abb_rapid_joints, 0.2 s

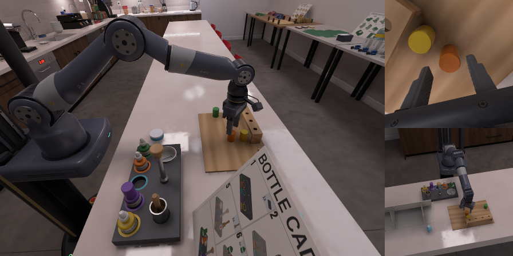R joints -3 66 39 0 75 41, 698 27 72, -1 -1 -100, -62 -78 1, 50. Torso joints 565. Base. Camera 527 -490 508, 2 77 -63, 100 -6 -4
MoveAbsJ [-2.5,66.4,38.8,-0.3,75.2,41.1], vmax, fine, tool0;
g_MoveTo 49.5;
Set_torso [564.6];
Set_base [0.0,0.0,0.0];

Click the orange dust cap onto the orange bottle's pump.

MoveAbsJ [-2.3,67.5,39.5,-0.3,73.4,40.9], vmax, fine, tool0;
Set_base [0.0,0.1,0.0];
